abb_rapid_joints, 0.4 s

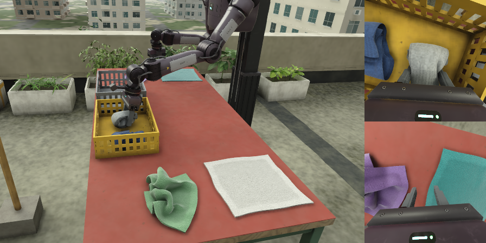R joints -12 8 1 109 28 -98 48, 383 -311 858, 0 -8 -100, -97 -26 2, 45. L joints 33 9 11 49 -4 -70 0, 643 369 830, 22 5 -98, 18 -98 -1, 60. Torso joints 835. Base. Camera 721 1448 1391, -26 -85 -47, -96 27 5
T_ROB_R: MoveAbsJ [-11.8,7.7,1.4,108.6,27.5,-97.7,47.8], vmax, fine, tool0;
T_ROB_R: g_MoveTo 44.9;
T_ROB_L: MoveAbsJ [33.4,8.8,11.2,48.5,-3.7,-70.0,-0.3], vmax, fine, tool0;
T_ROB_L: g_MoveTo 59.7;
Set_torso [835.2];
Set_base [0.0,0.0,0.0];

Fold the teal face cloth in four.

T_ROB_L: MoveAbsJ [33.5,8.8,11.2,49.1,-3.7,-70.6,-0.2], vmax, fine, tool0;
T_ROB_L: g_MoveTo 87.9;
